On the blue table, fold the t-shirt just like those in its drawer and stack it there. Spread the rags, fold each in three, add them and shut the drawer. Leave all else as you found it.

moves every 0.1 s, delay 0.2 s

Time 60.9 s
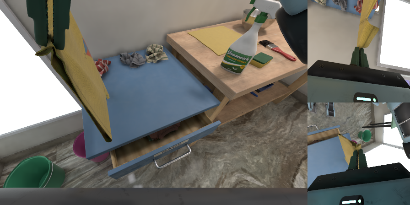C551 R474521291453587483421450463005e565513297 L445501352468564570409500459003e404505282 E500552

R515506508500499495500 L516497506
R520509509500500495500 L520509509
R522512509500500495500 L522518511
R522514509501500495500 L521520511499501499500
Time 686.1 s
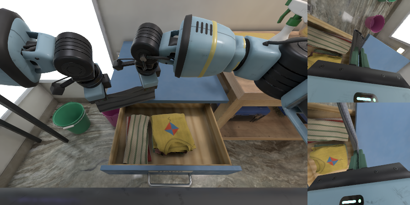C551 R498590340490596527466471589003e577539302 L460589325490596527466471589005e396517283 E500552

R493501498498486498500 L505500480498486499500
R493501497498486498500 L505500480497485499500
R493500497498485499500 L505500481497485499500
R493500497498485499500 L506501481498485499500
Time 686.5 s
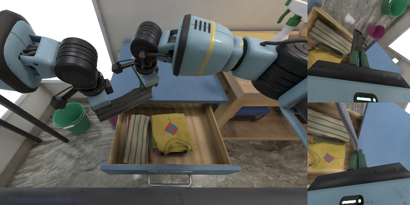C551 R496590339487597522447475581003e576539302 L463589316487597522447475581005e398516284 E500552

R492501497498485499500 L506501482498485499500
R491501497498485499500 L505500482498486498500e504496501
R491500497498485498500 L505500483498486498500e505495501
R491500497498485498500 L505500484498485499500
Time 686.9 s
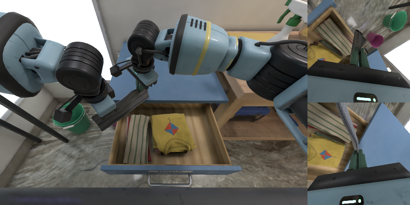C551 R493590338484597516432478569003e574540302 L465589309484597516431477569005e400515285 E500552

R491500497499486499500 L505500484498485499500
R491501496500486499500 L506501485498485498500
R490501495501486498500 L507501485499486498500
R488502495503485497500 L507502485500486499500
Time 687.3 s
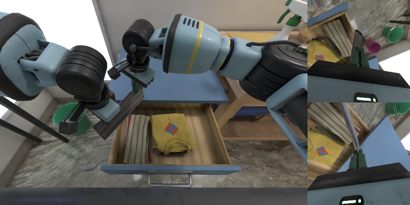C551 R488590336484598510416481551003e569540302 L467589301484598510416481551005e403514286 E500552

R486503494504485497500 L508503485501486499500
R485504493504486498500 L509504486501486498500
R485505492504486498500 L509505486501486498500e509496503
R485507492504486497500 L509506487500485498500e510498504
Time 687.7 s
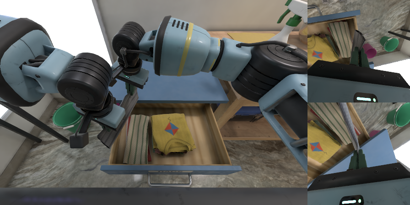C551 R482592333485598512407482531003e563540302 L471591294484598507407483532005e406513287 E500552

R486507492503486497500 L508507489500485498500
R488508494503486498500 L506509491501486499500
R490510495503486498500 L504510494501487499500
R493511497503488499500 L504511497501488499500
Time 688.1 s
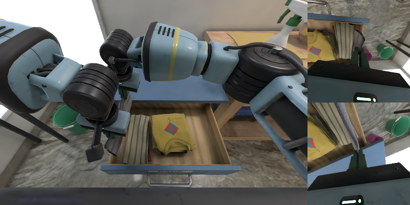C551 R477594330486598513402485512003e559541301 L474593290485599505402485513005e409513289 E500552

R495516498502493500500 L501516498500493500500
R497522499501497501500 L499522499500498501500
R498529499500499502500 L498528500500499501500
R498532500 L498532500500500501500e509515508
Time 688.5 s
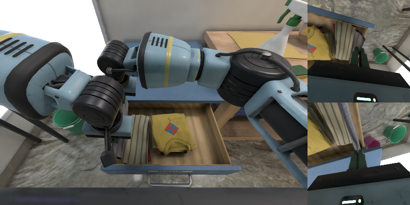C551 R474602329485598515401485498003e557545301 L475601289485599504401485499004e412517292 E500552

R499528500500500501500 L498528499500500502500e510513508
R499520500501500501500 L498520499
R500510500 L499510499
hold
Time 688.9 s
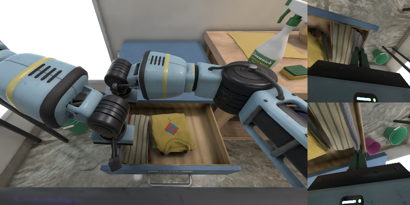C551 R473614329483597515401483497003e557551300 L474613289483598504402483499004e415524295 E500552

hold
hold
R500500500
hold
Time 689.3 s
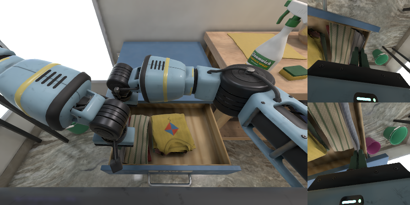C551 R474615329483597515401483497003e557552301 L474614289483598504402483499004e415525295 E500552

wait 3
R500504500500499501500 L500504500500500501500
R501507500500499502500 L501508500
R502511500500500502500 L502511500500500502500
R504512500500500503500 L504512500500500503500
R506511500500499504500 L506511499500500504500
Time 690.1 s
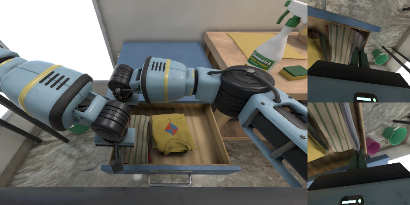C551 R474617329481597515402481497003e558554300 L474616289482598504402482499004e417527296 E500552

R509509501500499504500 L509509500500500504500
R511508500500499504500 L511508500500500504500
R512508500500499504500 L512507500500500504500
R512508500500499504500 L512507499500500504500
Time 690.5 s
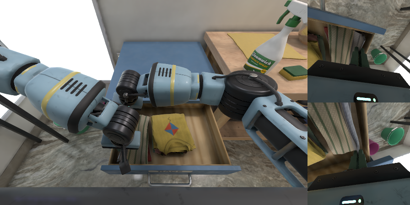C551 R476621329477596514403477496003e562556301 L476620289477597504403477499004e423529299 E500552

R511508500500500504500 L511508499500500504500
R511509500500500504500 L511509500500500504500
R511509500500499503500 L511509500500500503500
R511509501500499503500 L511508500500500503500e522506502
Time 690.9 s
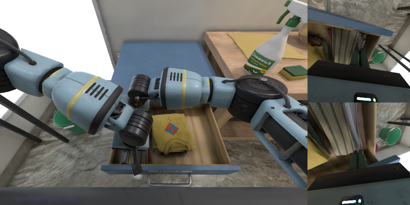C551 R481624329471595514404471495003e570559300 L481623288471596504404471499004e432532301 E500552

R510508500500499504500 L510508500500499504500e521504502
R511508500500500504500e516505498 L510508500500499504500
R511507501500500504500 L510508500500500504500
R510508501500499505500 L511509500500500504500
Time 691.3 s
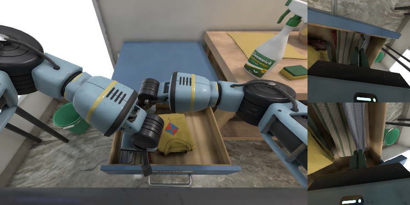C551 R486627329466593514406466495003e577562299 L486626288466594504406466498004e441534302 E500552

R510509500500499505500 L511509500500500504500
R508507500 L508506500501500503500
R505504500500500502500 L505504499501500502500
R503502500 L503502499500500501500
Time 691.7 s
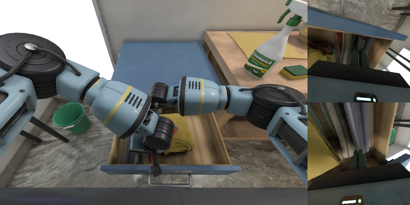C551 R491631329459590514409459494003e585565297 L491630288459591504409459498004e451539302 E500552

L501501500
hold
hold
R501501500 L501501500
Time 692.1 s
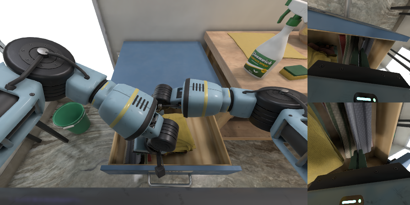C551 R492632329458590513409458494003e586566297 L492631288458591504409458498004e453539302 E500552

R502503500 L502502500
R503504500 L504503500
R504503500500499500510 L504503500500500500505
R504501500500499500507 L504501500
R503500500500500500504 L503500500500500500508
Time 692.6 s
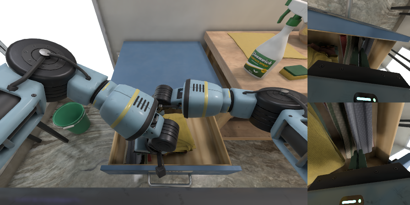C551 R493633329458590513409459494003e587566297 L493632288458591504409458498004e453540302 E500552

R502499500 L502499500
R502498500500500500507 L502498500500500500503
R503497500 L502497500
R503496500500500500509 L503496500
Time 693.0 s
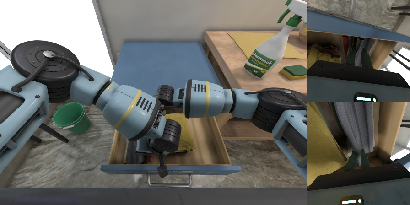C551 R494633329458590513409459493013e588566296 L494632288458591504409458498017e454541302 E500552

R504493500 L504493500
R505489500 L505490500500500500503
R505486500500501498500 L506486499500500498500
R505483499500501495504 L505482499500500495500
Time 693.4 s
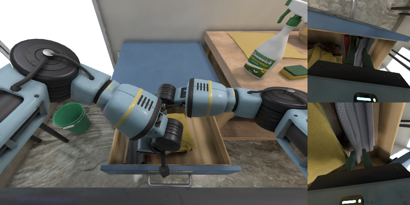C551 R495631329458590513409459493022e589565296 L495630288458591504409458498020e455540301 E500552

R504479498500501493500 L503478499500500493500
R502476497500501491500 L502476498500500491505
R497474497500501490500 L498474497500501490500e474479499
R493473496500502489504 L493474497500501489500
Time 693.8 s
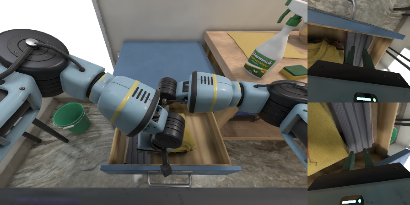C551 R498623328465593514406465495026e589557298 L498621288465594504406465498028e449533302 E500552

R491478497500502490500 L492478497500500491500
R492485497500501493500 L493485497500500493500
R496492499500500497500 L496492499
L499497500
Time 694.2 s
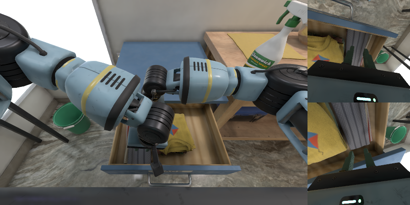C551 R495613327479597515402480497030e580550301 L495612287479598505402479499028e437527301 E500552

R501500500
hold
hold
R504497500499503500503 L501500497499504500500
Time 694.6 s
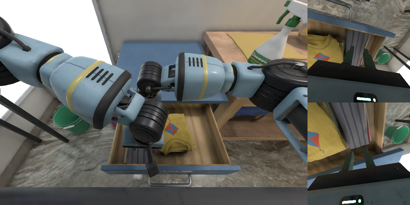C551 R494612327481597515402481497030e579549301 L494611286481598505402481499028e436527301 E500552

R509494500498506500506 L504499493499508499493
R514490499497509501500 L506498490498513498500
R516488498497511502503 L508498488498516498494
R518488498496512501500 L508499487498517498500
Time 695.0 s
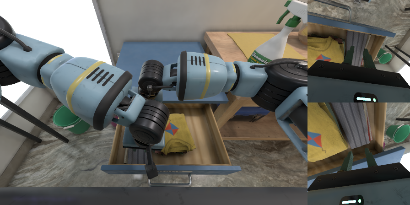C551 R497610327482597514402481503036e583548301 L496610284482598505402482507021e437527301 E500552

R520489497496512501504 L508499487498517498494
R520490498496512501500 L508499487498517498500e508499500
R520490498496512501504 L508499488498517498500e510497499
R520490497496512501500 L508499489498518498500
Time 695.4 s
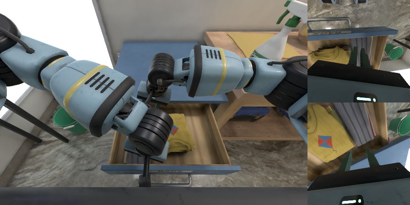C551 R505605326482598512405479521043e591546299 L499610279486599506406485532010e440527301 E500552

R521491497496512501504 L508500489498518498490
R521491497497512502500 L508500489498517499500
R522493497497512501505 L508500489499517499500
R522494497498513501500e521493492 L508500489500517499500
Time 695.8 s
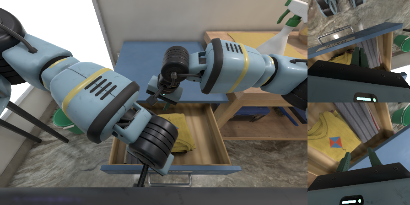C551 R514600325482598510410479539051e599544297 L502609274491599506418489556000e443527301 E500552

R522494497500514501505 L507501490501517500500
R523493496500514500500 L507502490501517501500
R524493496500514500506 L508502489501518501500
R524494496501514500500 L508503489501518501500
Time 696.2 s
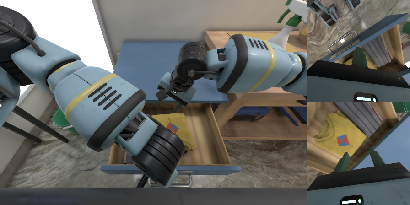C551 R523597323482598512420478557061e608542293 L506609269493599509435489575000e449527301 E500552

R525495497501514501505 L508504490502517500500e517498498
R525495496500514501500 L508505492502517500500
R526495496500514500506 L508505493502517501500
R526496496500514500500 L507506495501517501500
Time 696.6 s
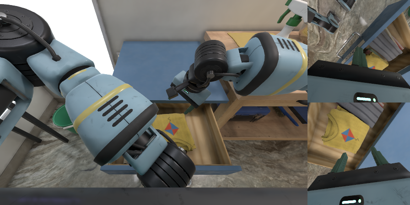C551 R533595321484597516432477570072e615541289 L509610265494599512454487588000e454527300 E500552

R527497495501514500508 L506507496501517500500
R527497495501514500500 L505507498501515500500
R528497495500514500509 L505509500502512500500
R529497495500514500500 L505513501502509500500
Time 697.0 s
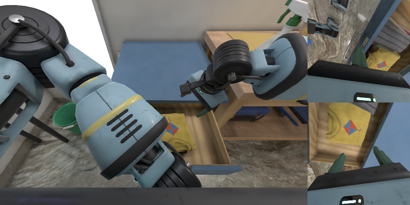C551 R545593319488597520451476584086e625540281 L512613263497599516481484597000e460528299 E500552

R530498495501514500510e521496479 L504517501501507500500
R531498495501514500500 L503521501501506500500
R530498494500513500505 L503522501502506500500e512510498
R524499495500510500500 L503518501501505500500
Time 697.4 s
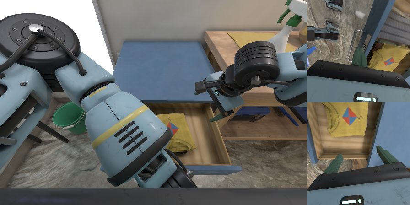C551 R558592317492597524470475592105e634539272 L514619263499598518494482598000e464532299 E500552

R518500497500507500500 L502512501501503500500
R509500499500504500500 L501507500
hold
hold
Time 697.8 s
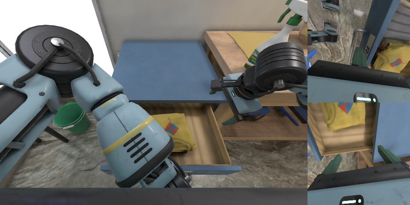C551 R567591315495597525483475595110e638539266 L515626264500598520500480598000e467534299 E500552

hold
L500500503
L500500505501500500500
L500500508
L500500510502500500500
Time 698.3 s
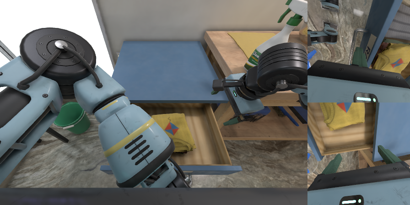C551 R567591315495597525483475595110e638539266 L515626264500598520500480598000e467534299 E500552

L499500512
L499500513502500500500
L500500515503500500500
L500500519505500500500
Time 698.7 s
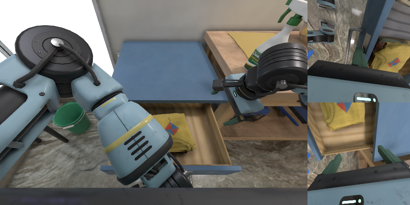C551 R567591315495597525483475595110e638539266 L515626268500598522500478598000e464533299 E500552

L500500521505500500500
L500500522506500500500
L500500523506500500500e500493499
L500500524506500500500
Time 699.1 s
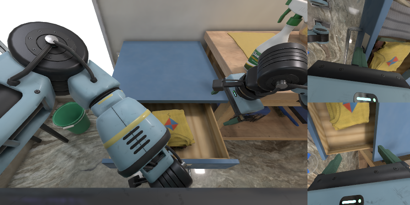C551 R567591315495597525483475595110e638539266 L515627276500596528500472596000e463532300 E500552

L500500525506499500500
L500500525506499500500
L499501525506500500500
L499501524506500500500
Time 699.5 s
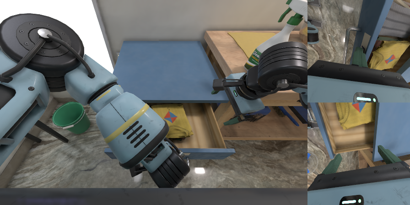C551 R567590315495597525483475595110e638539266 L515626285500593536500464593000e462530299 E500552

L499501523506500500500
L500501523506500500500
L500501523507500501500e502496499
L500501523507499501500e504499499
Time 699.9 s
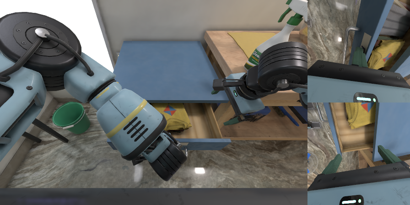C551 R567590315495597525483475595110e638539266 L515626294501590543500457590000e461530300 E500552

L500501523507500500500e498506501
L499501521507500500500e490513504
L499501518505500500500
L499501513504499500500
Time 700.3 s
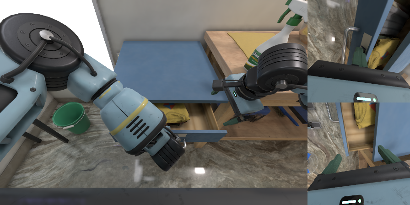C551 R567591315495597525483475595110e638539266 L515627305500585553500447585000e460532300 E500552

L500501506
L500500501
hold
hold
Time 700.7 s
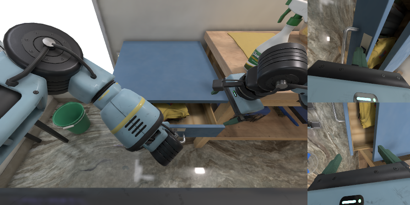C551 R567591315495597525483475595110e638539266 L515627309500582557500443582000e460533300 E500552

L500500505502500500500
L500501511503500500500
L500501517505500500500
L500501520506500500500e497508501
L500501521506500500500e493514502
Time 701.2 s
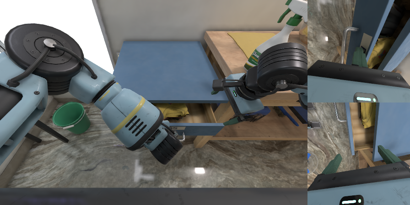C551 R567591315495597525483475595110e638539267 L515627312500581559500441581000e460534300 E500552

L500502522506500500500e493512502
L500502522506500500500
L500502521507500500500
L500502521507500500500e497510501
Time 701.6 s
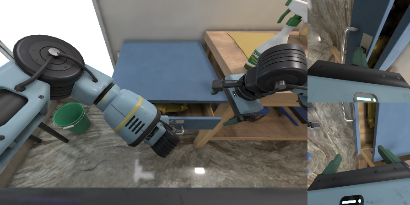C551 R567591315495597525483475595110e639539267 L515628322500574567500433574000e457539301 E500552

L500501521506500500500e494515501
L500501521506500500500e494512501
L500501521506500500500
L500501521506500500500e498511500
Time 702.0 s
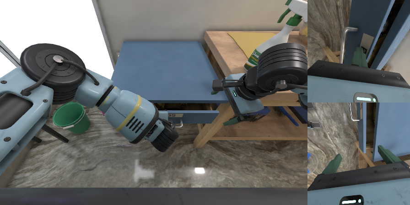C551 R567591315495597525483475595110e639539266 L515628331500567574500426567000e456543301 E500552

L500502520506500500500e494516500
L499502516505500500500e495512500
L499501511504500501500
L500500507
